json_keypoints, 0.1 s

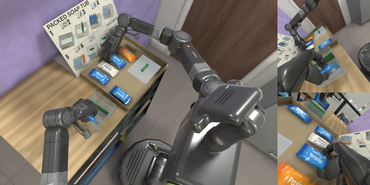R 556 -371 862, 1 3 -100, 24 97 3, 47, tips 15 16 124, 24 78 126, 7 77 125, -10 40 61, -21 40 55. L 454 21 935, -1 -3 -100, 15 99 -3, 17, tips 15 -29 124, 24 -61 126, 6 -61 126, -10 -43 56, -22 -41 51. Base. Camera 232 237 1733, 9 -47 -88, -90 -42 13
{"right": {"points": [554.7, -373.9, 981.5, 547.5, -403.0, 860.6, 563.6, -338.2, 862.6], "thumb": [14.7, 15.7, 124.3], "index": [23.6, 77.6, 125.5], "middle": [6.6, 77.5, 125.4], "ring": [-9.7, 40.2, 60.8], "little": [-20.9, 39.6, 54.9]}, "left": {"points": [455.7, 24.9, 1055.0, 457.0, 39.1, 934.4, 451.5, 2.6, 935.7], "thumb": [14.9, -29.0, 124.4], "index": [23.6, -60.9, 125.5], "middle": [6.5, -61.0, 126.2], "ring": [-10.2, -43.2, 56.1], "little": [-21.8, -41.4, 50.6]}, "base": [0.0, 0.0, 0.000]}

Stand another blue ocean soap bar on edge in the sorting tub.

{"right": {"points": [553.9, -374.1, 983.5, 548.5, -396.1, 862.8, 561.0, -345.6, 864.2], "thumb": [15.7, 32.6, 121.5], "index": [22.6, 68.3, 124.5], "middle": [6.4, 68.0, 123.4], "ring": [-9.7, 40.7, 58.0], "little": [-20.9, 40.0, 53.1]}, "left": {"points": [456.2, 24.8, 1049.0, 457.1, 33.8, 928.8, 453.7, 11.8, 929.2], "thumb": [17.1, -47.3, 119.4], "index": [22.6, -51.6, 122.6], "middle": [5.5, -51.5, 121.7], "ring": [-10.6, -42.7, 55.6], "little": [-21.0, -40.6, 51.1]}, "base": [0.1, 0.0, 0.000]}
